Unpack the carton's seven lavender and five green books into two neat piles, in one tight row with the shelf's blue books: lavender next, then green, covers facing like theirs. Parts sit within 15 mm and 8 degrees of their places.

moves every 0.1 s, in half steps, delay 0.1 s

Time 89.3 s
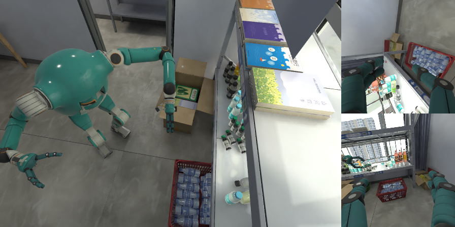C556 R364707310597507475474509404126t500425646i512574647m488574647e277721391 L506717373503554416498584554060t500539646i512462647m488462647e494680492

B503530555
B503526548
B502521538
L498498499501500498500 B501513525
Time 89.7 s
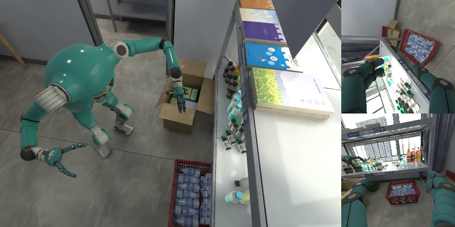C556 R393707321599507490490509401126t500425646i512574647m488574647e294721388 L523718406516554417489584553060t500539646i512462647m488462647e492680523

B500505511
hold
L499500497
hold
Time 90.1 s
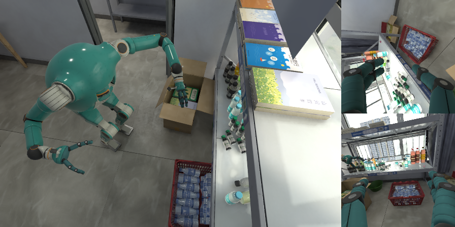C556 R398707324600507494493509401126t500425646i512574647m488574647e299721387 L525717412519554418488584553060t500539646i512462647m488462647e490680531

hold
hold
L498522533508486502500t500504500i500496500m500496500
L496544566515474506500t500513500i500488500m500488500
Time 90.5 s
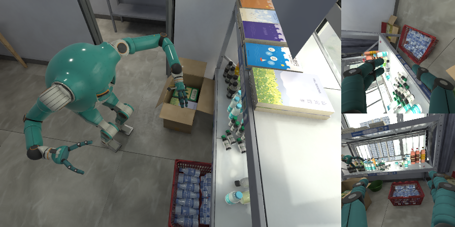C556 R398707324600507493493509401126t500425646i512574647m488574647e299721387 L525718413520555419487584553060t500539646i512462647m488462647e490680531

L493550576517470507500t500520500i500480500m500480500
L494550574517470507500t500526500i500475500m500475500
L495550572517470507500i500478499m500478499
L496552575517470507500t500511500m500486499
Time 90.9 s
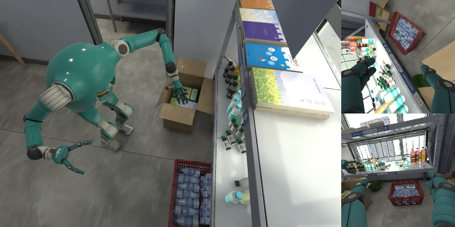C556 R398707324600507494493509401126t500425646i512574647m488574647e299721387 L524730430533566433470575559107t500563646i512438648m488439648e485676539

L496552575516470509500t500507499
L494552574515470510500
L497550573515470510500
L497552573514470512500t500501500
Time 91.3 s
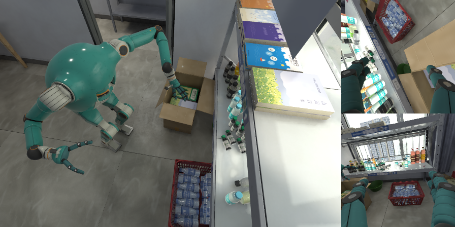C556 R398707324600507494493509401126t500425646i512574647m488574647e299721387 L523743449542577452449564558126t500573645i512429647m488429647e479673545

L496552575513470514500
L496550575513470514500t500499500
L495550572513470514500
L495552572510470515500
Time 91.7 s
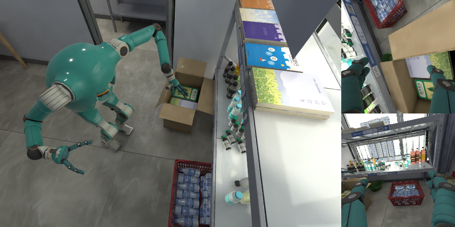C556 R398707324600507494493509401126t500425646i512574647m488574647e299721387 L522753464542584467433554551126t500572645i512429647m488429647e477672548

L496552575510470515500
L496552575509470516500
L498554572509470516500
L498556567508474515500
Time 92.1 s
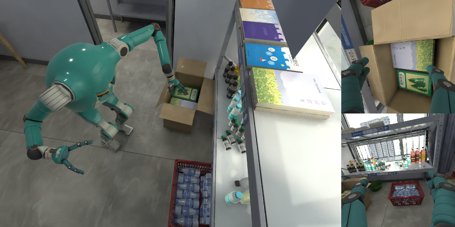C556 R398707324600507494493509401126t500425646i512574647m488574647e299721387 L521765481537591483417541537126t500572645i512429646m488429647e475672549

L498564554506480514500
L499574536503486511500
L501584519502492508500
L502590505503496506500
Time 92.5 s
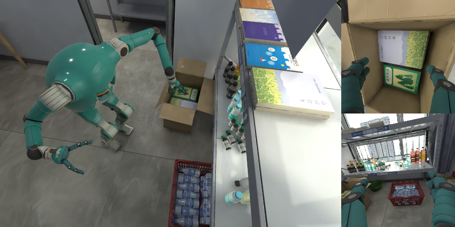C556 R398707324600507494493509401126t500425646i512574647m488574647e299721387 L521781491530595491409531526126t500572645i512429646m488429647e474679550

L503592499503500504500
L503592499501502503500e498572474
L503584499501500503500
L504570497501500503500
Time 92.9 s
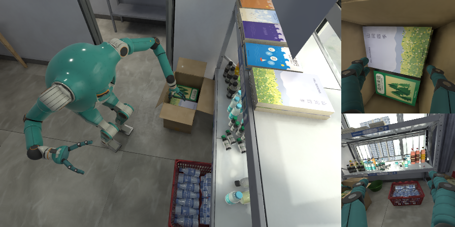C556 R398707324600507494493509401126t500425646i512574647m488574647e299721387 L521801492526596492407528526126t500572645i512429646m488429647e473696545

L501548498501500503500
L500528500
L500514500
hold
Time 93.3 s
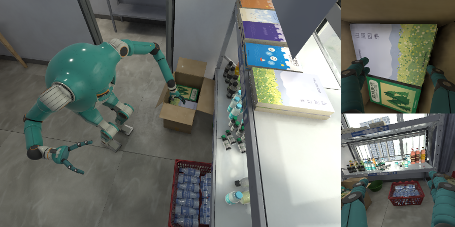C556 R398707324600507494493509401126t500425646i512574647m488574647e299721387 L521811491525597493407526526126t500572645i512429646m488429647e473705541

hold
hold
L491512500502500505500
L481526501502500508500
L477532501502500508500
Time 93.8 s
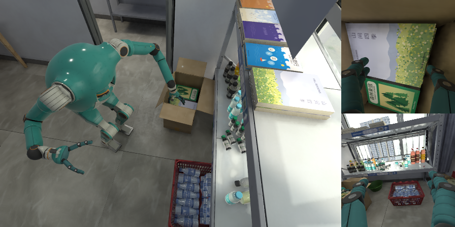C556 R398707324600507494493509401126t500425646i512574647m488574647e299721387 L520813491523597494406523526126t500572645i512429646m488429647e472706540

L477532501502500508500
L484542500501500503500
L490552501499500497500t500501500
L492548502
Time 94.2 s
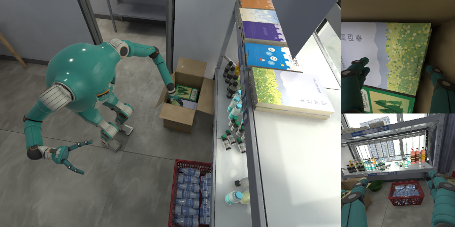C556 R398707324600507494493509401126t500425646i512574647m488574647e299721387 L516821491519598494406520526124t500570646i512429646m488429647e471711538

L496534503t500503499
L507518499499500497500t500504499
L515508497498502495500t500504499
L523502494498500492500
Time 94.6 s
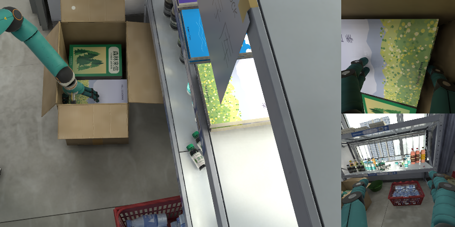C564 R384900317596507527526509404126t500425646i512574647m488574647e269914344 L440999515522598501403522494126t500574645i512428646m488429646e381910540

L530496503502500490500i500501501
L531494501502500490500t500493503
L528494501500500492500t500488504
L508496500499500496500t500483507e504494502
